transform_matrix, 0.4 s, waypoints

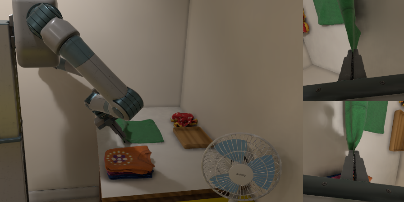R 425 -85 878, 59 10 -80, 80 -19 57, 3. L 500 401 880, 57 -9 -82, -81 13 -58, 3. Base. Camera 36 -1428 1539, 36 88 -32, 93 -36 5
right matrix: 0.094 0.799 0.593 0.425 0.977 -0.188 0.099 -0.085 0.191 0.570 -0.799 0.878; gripper: 0.003
left matrix: -0.157 -0.806 0.571 0.500 -0.988 0.128 -0.091 0.401 0.001 -0.578 -0.816 0.880; gripper: 0.003
base: 0.000 0.000 0.000

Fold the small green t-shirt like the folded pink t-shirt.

right matrix: 0.095 0.799 0.593 0.399 0.977 -0.189 0.098 -0.081 0.191 0.570 -0.799 0.854; gripper: 0.000
left matrix: -0.157 -0.806 0.570 0.475 -0.988 0.129 -0.089 0.405 -0.001 -0.577 -0.817 0.856; gripper: 0.000
base: 0.000 0.000 0.001
